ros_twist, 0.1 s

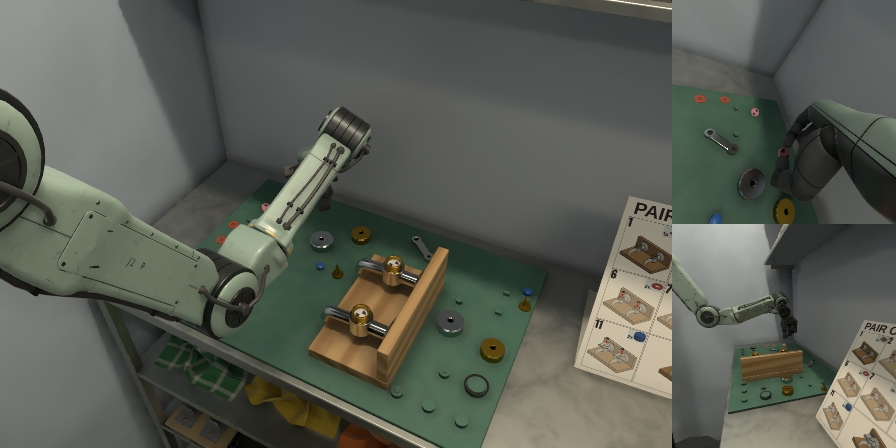R 667 180 102, 1 1 -100, 51 86 1, 8, tips 23 37 128, 24 74 130, 8 54 76, -14 52 67. Base. Camera 7 -443 841, 56 49 -66, 64 -77 -3

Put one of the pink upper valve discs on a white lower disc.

twist: {linear: {x: -0.036, y: -0.210, z: 0.035}, angular: {x: 0.01, y: -0.04, z: 0.75}}
gripper: {position: 0.000}
thumb: {thumb_x: 0.000, thumb_y: 0.000, thumb_z: 0.000}
index: {index_x: 0.000, index_y: 0.000, index_z: 0.000}
middle: {middle_x: 0.000, middle_y: 0.000, middle_z: 0.000}
ring: {ring_x: 0.000, ring_y: 0.000, ring_z: 0.000}
cmd_vel: {linear: {x: 0.000, y: 0.000}, angular: {z: 0.00}}
